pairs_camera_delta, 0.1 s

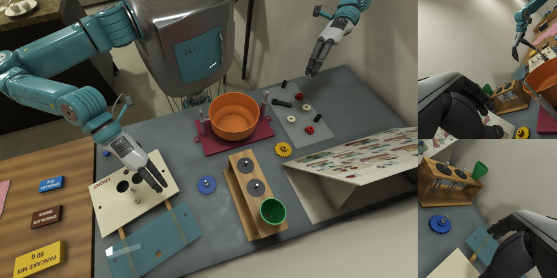R -157 87 508, 16 56 81, 65 56 -52, 96, tips 15 -12 123, 21 106 124, 4 106 125. L 302 -204 549, -21 80 56, 52 -40 76, 27, tips 15 -26 124, 21 -68 125, 4 -68 125. Base. Camera 603, -8 -49 -87

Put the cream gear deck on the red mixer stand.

R: position x=-33 y=+38 z=+14 rotation rx=+3.3 ry=+0.6 rz=+6.2 | L: position x=+0 y=+0 z=+0 thumb thumb_x=+0 thumb_y=+0 thumb_z=+0 index index_x=+0 index_y=+0 index_z=+0 middle middle_x=-1 middle_y=+1 middle_z=+0 | base forward=+0 left=+0 turn_left=+0.0
